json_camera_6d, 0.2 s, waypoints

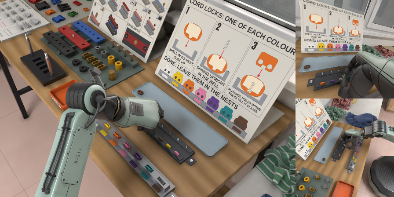R -17 67 886, -2 41 91, 100 -7 5, 6, tips 22 37 129, 24 73 131, 8 52 84, -13 49 75. Base. Camera 713, -1 -72 -70
{"arm": {"position": [-0.017, 0.067, 0.886], "rotation": [-0.078, -0.912, 0.403, 0.997, -0.065, 0.045], "gripper": 0.006, "thumb": [0.022, 0.037, 0.129], "index": [0.024, 0.073, 0.131], "middle": [0.008, 0.052, 0.084], "ring": [-0.013, 0.049, 0.075]}, "base": [0.000, 0.000, 0.000]}

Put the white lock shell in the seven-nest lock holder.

{"arm": {"position": [-0.047, 0.060, 0.889], "rotation": [0.109, -0.955, 0.276, 0.991, 0.083, -0.103], "gripper": 0.003, "thumb": [0.022, 0.039, 0.128], "index": [0.024, 0.071, 0.130], "middle": [0.008, 0.052, 0.084], "ring": [-0.013, 0.049, 0.075]}, "base": [0.000, 0.000, 0.000]}
